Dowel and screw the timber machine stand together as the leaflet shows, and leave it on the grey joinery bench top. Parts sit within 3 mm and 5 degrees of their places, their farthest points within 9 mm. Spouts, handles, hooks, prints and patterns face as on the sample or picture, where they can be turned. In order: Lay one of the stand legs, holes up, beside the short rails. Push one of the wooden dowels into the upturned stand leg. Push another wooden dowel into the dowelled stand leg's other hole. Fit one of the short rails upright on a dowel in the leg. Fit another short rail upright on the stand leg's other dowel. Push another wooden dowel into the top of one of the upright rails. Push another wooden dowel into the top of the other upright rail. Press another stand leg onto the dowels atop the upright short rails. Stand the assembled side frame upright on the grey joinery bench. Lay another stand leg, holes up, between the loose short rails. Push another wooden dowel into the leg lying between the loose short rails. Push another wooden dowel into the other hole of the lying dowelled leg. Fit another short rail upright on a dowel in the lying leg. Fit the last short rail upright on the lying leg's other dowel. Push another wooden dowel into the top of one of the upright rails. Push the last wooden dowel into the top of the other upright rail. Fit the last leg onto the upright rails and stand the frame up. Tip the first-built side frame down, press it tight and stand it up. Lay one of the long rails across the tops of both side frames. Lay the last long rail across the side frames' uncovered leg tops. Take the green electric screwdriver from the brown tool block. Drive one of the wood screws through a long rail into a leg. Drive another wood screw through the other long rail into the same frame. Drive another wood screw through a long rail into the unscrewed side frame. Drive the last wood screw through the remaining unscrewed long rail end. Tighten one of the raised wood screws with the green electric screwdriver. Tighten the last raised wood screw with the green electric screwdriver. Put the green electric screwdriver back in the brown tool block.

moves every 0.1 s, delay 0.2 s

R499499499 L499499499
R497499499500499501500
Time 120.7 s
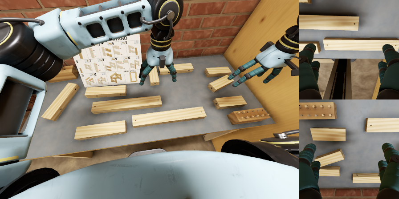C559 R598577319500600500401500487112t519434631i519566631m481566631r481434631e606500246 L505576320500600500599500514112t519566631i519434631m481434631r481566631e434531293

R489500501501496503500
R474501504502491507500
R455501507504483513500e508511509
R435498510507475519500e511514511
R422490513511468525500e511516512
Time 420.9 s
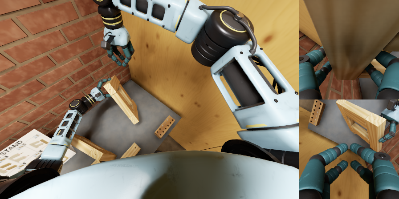C559 R470571339500600500402500521003t519490632i519509631m481510631r481490632e538531306 L439628351568505573548572450056t517537631i519465631m481462631r481535631e407607236

L532492483516513507500
L532495483517512508500
L533498482517512508500i499540486m499544484r499459484
L532501482516512508500t501470492i499540486m499544484r499459484
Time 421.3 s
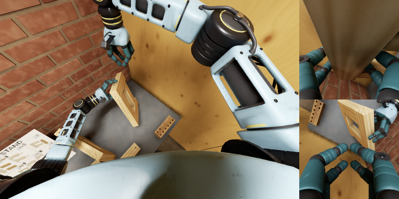C559 R470571339500600500402500521003t519490632i519509631m481510631r481490632e538531306 L450625346578499562532586461056t517537631i519465631m481463631r481535631e410608236

L532504481516513509500i499540486m499544484r499459484e507502508
L531507481516513509500i499540486m499544484r499459484e506501509
L530509481517513509500i499540486m499544484r499458484e506501509
L528512481517513509500i499540486m499544484r499458484
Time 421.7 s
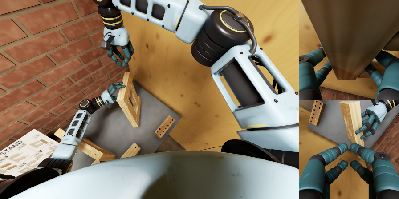C559 R470571339500600500402500521003t519490632i519509631m481510631r481490632e538531306 L462626339588497548515597479056t518537631i519465631m481463631r481535631e414610237

L525514481515511509500i499540486m499543484r499458484
L521515483512509507500i499540486m499543484r499458484
L516512486508507505500i499540486m499543484r499457484
L510506492i499540486m499543484r499457484
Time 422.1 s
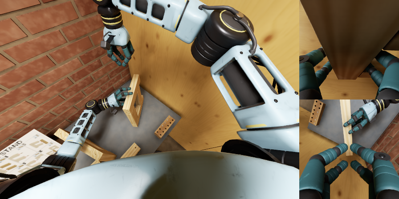C559 R470571339500600500402500521003t519490632i519509631m481510631r481490632e538531306 L471632332594499535502600496056t518537631i519465631m481463631r481536631e416610239

L504501496502502501500i498540486m499543484r499457484
Li498540486m498543484r499457484
Li498540486m498543484r498457484
Li498540486m498543484r498458484
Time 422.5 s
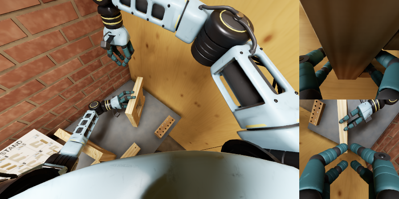C559 R470571339500600500402500521003t519490632i519509631m481510631r481490632e538531306 L473634331595500531500600500056t518537631i519465631m481463631r481536631e417610240

Li498540486m498543484r498458484
Li498540486m498543484r498458484
Li498540486m498543484r498458484
L501497498i498540486m498543484r498457484
Li498540486m498543484r498457484
Li498540486m498543484r498457484
Li498540486m498543484r498457484
Li498540486m498543484r498458484
L501498498i498540486m498543484r498458484
L501501498i498540486m498543484r498458484
L501505498499500500500i498540486m498543484r498457484
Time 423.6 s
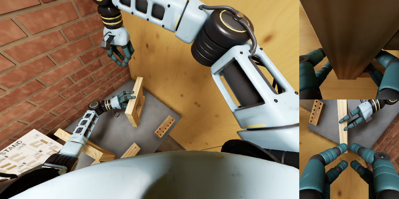C559 R470571339500600500402500521003t519490632i519509631m481510631r481490632e538531306 L473634330595500531500600500056t518537631i519465631m481463631r481536631e417610240

L502507499498500500500i498540486m498543484r498457484
L502508499497500501500i498540486m498543484r498457484
L502508499i498540486m498543484r498457484
L501509498i498540486m498543484r498457484
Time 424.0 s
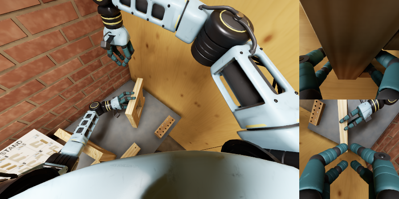C559 R470571339500600500402500521003t519490632i519509631m481510631r481490632e538531306 L473637331595501531499600497056t518537631i519465631m481463631r481536631e418610241

L501508498i498540486m498543484r498457484
L501507498i498540486m498543484r498457484
L501507497i498541485m498543484r498458484
Lt501472493i498541486m498543485r498460485
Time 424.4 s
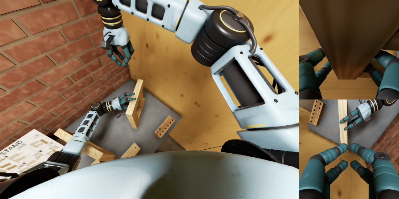C559 R470571339500600500402500521003t519490632i519509631m481510631r481490632e538531306 L473640331595502531499600496056t518536630i519464631m481463631r481535631e419610242

Lt501474494i498541486m498543486r498462487
Lt501476495i498540487m498542487r498465488
Lt500477495i498539488m498541488r498466489
R501501499 Lt500478496i498538489m498539489r498468490
R504511501 Lt500479496i498537489m498539489r498469490
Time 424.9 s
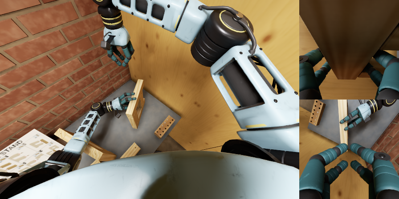C559 R470571340500600500402500521003t519490632i519509631m481510631r481490632e537532307 L473640331595501531500600497056t519534630i519462631m481461631r481533631e419610243

R506524504 Li498537490m498538489r498469491
R509540507 Li498536490m498538489r498469491
R512552509 Li498536490m498538489r498470491
R513559511 Li498536490m498538490r498470491
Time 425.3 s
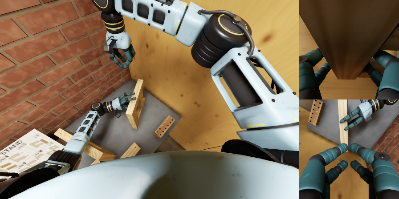C559 R471578341500600500402500521003t519490632i519509631m481510631r481490632e539535308 L473640331595501531500600497056t519534630i519462631m481460631r481533631e419610243

R513562511e511529504 Li498536490m498538490r498470491
R513562511e506527503 Li498536490m498538489r498470491
R512562510e504528501 Lt501480496i498536490m498538489r498470491
R512561510e503529499 Li498536490m498538489r498470491
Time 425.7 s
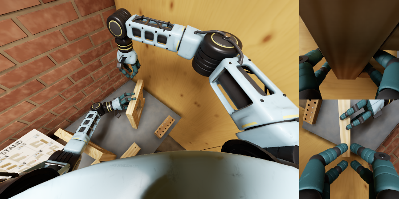C559 R474597345500600500402500521003t519490632i519509631m481510631r481490632e542543309 L473640331595501531500600497056t519534630i519462631m481460631r481533631e419610243

R511559508e498528499 Li498536490m498538489r498470491
R508550506 Lt500480496i498536490m498538489r498470491
R505538503 Li498536490m498538489r498470491
R503522501 Li498536490m498538489r498470491
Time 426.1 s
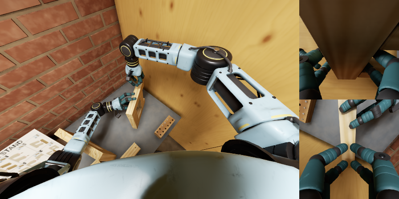C559 R478621349500600500402500521003t519490632i519509631m481510631r481490632e543555309 L473640331595501531500600497057t519534630i519462631m481460631r481533631e419610243

Li498536490m498538489r498470491
Li498536490m498538489r498470491
Li498536490m498538489r498470491
Li498536490m498538489r498470491
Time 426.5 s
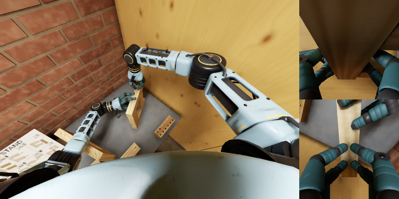C559 R479627349500600500402500521003t519490632i519509631m481510631r481490632e543558309 L473640331595501531500600497057t519534630i519462631m481460631r481533631e419610243

Li498536490m498538489r498470491
R501503499 Li498536490m498538489r498470491
R501506499 Li498536490m498538489r498470491
R500509498 Li498536490m498538489r498470491
R500510499 Li498536490m498538489r498470491
R500513498 Li498536490m498538489r498470491
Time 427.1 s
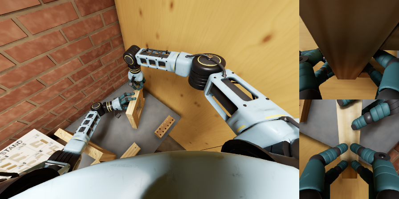C559 R479628350500600500402500521003t519490631i519509631m481510631r481490631e543559309 L473640331595501531500600497057t519534630i519462631m481460631r481533631e419610243

R500516498499499500500m500499500r500501500 Li498537489m498538489r498470490
R500520498 Li498538489m498539488r498469490
R500522498r500501500 Li498537489m498539488r498469490
R500522498 Li498537489m498539488r498469490
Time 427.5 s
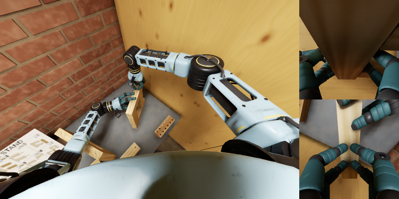C559 R478629350500600500402500521003t519490631i519509631m481510631r481490631e541559309 L473641332595502532499600497056t519534630i519462631m481461631r481533631e419610244

R500522497500500500500 Li498537489m498538489r498469490
Li498537489m498538489r498469490
Rt500501500i500499500m500498500r500502500 Li498537489m498538489r498469490
R499501501t500505498i500492497m500491497r500509497 L499499501500500500500i498537489m498538489r498469490
Rt500510496i500485493m500484493r500516493 Li498537489m498538489r498469490
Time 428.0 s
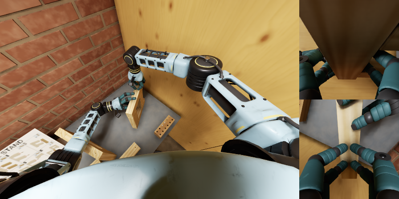C559 R478629351500600500402500520003t519490631i519509630m481510631r481490631e540560309 L473641333595502532499600496056t519534630i519462631m481461631r481533631e419610245

Rt500511495i500483491m500482491r500518491 Li498537489m498538489r498469491
Rt500510496 Lt500479496i498537489m498539488r498469490
Ri500486493 Li498536489m498539488r498468490
R502499498t500507497i500489495m500489494r500512494 Lt500478496i498537489m498539488r498467490
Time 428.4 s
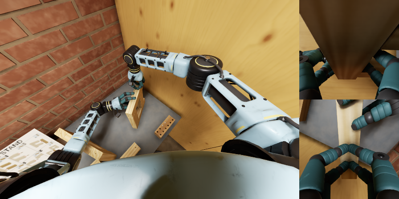C559 R479628350500600500402500520000t519494629i519505629m481505629r481494629e541559308 L473640332595502531500600496056t519535631i519462631m481461631r481534631e419610244

R503491496t500497502i500505503m500505502r500496502 Lt500477495i498537488m498540487r498467489
R503480492501499500500i500505502 Li498538488m498540487r498466489
R503470484502497499500t500497501 Li498538488m498540487r498466489
R501465474504495498500 Li498537489m498539488r498466489
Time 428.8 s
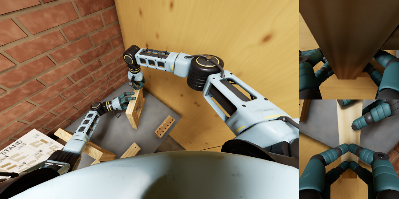C559 R479627350500600500402500520000t519493630i519507630m481507630r481493630e542559308 L473640332595502531499600496056t519535631i519463631m481462631r481534631e419610243

R497466462503494497500e513480504 Li498537489m498539488r498467489
R493470453503495497500 Li498537489m498539488r498467489
R489478447501498498500 Li498537489m498539488r498467489
R487486444499501500500 Li498537489m498539488r498467489
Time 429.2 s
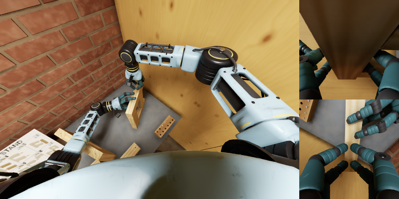C559 R478614338502600505401502514003t519491631i519510631m481510631r481490631e548552310 L473640332595502531499600496056t519535631i519463631m481461631r481534631e419610243

R487498445496504502500 Li498537489m498539488r498467489
R487509448495506503500 Li498537489m498539488r498467489
R489523456496506503500e495514498 Li498537489m498539488r498467489
R491534464497504502500e493518497 Li498537489m498539488r498467489
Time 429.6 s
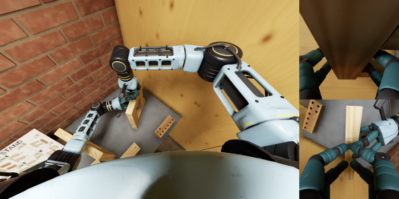C559 R473612320501600503401501517003t519490631i519510631m481510631r481490631e549552311 L473640332595502531499600496056t519535631i519463631m481461631r481534631e419610244

R494536476e493517497 Li498537489m498539488r498467489
R497532486e495515497 Li498537489m498539488r498467489
R499521494 Li498537489m498539488r498467489
Li498537489m498539488r498467489
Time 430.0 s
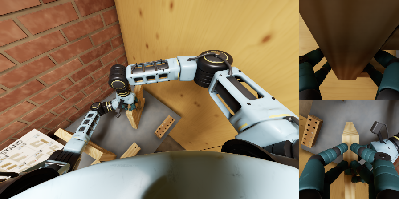C559 R471624310500600500402500521003t519490631i519510631m481510631r481490631e546557310 L473640332595502531499600496056t519535631i519463631m481461631r481534631e419610244

Li498537489m498539488r498467489
Li498537489m498538488r498467489
Li498537489m498538488r498467489
Li498537489m498538488r498467490
Li498537489m498539488r498467490
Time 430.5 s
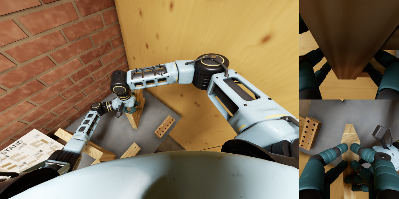C559 R470627310500600500402500521003t519490631i519510631m481510631r481490631e546559309 L473641332595502531499600496056t519535631i519463631m481461631r481534631e419610244

Lt500478495i498537489m498539488r498467489
R501500500 Li498537489m498538488r498467489
Li498537489m498538488r498467489
Li498537489m498539488r498467489
Li498537489m498539488r498467489
Li498537489m498539488r498467489
Li498537489m498539488r498467489
R501501500 Li498537489m498539488r498467489
R501504499 Li498537489m498539488r498467489
R501507499 Li498537489m498539488r498467489
R501508499 Li498537489m498539488r498467489
R500508499 Li498537489m498539488r498467489
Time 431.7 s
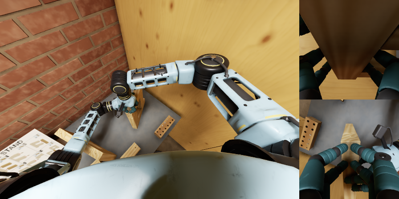C559 R470628310500600500402500521003t519490631i519510631m481510631r481490631e546560309 L473641332595502531499600496056t519535631i519463631m481461631r481534631e419610244

R500510499 Li498537489m498539488r498467490
R500513499 Li498537488m498539487r498467489
R500516500 Lt500477495i498537488m498540487r498467489
R500517500t500500501i500500501 Li498538488m498540487r498466489
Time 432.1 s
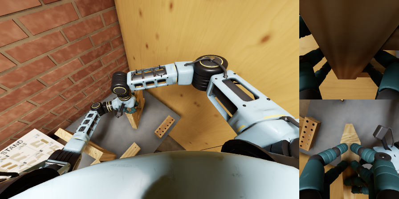C559 R470629310499600500402499521003t519490631i519510631m481509631r481490631e545560310 L472641332595502531499600496056t518535631i519463631m481461631r481534631e419610245

Rr500501501 Lt501476495i498538489m498540487r498465489
Li498538489m498540487r498465489
Li498538489m498540487r498465489
Li498538489m498540487r498465489
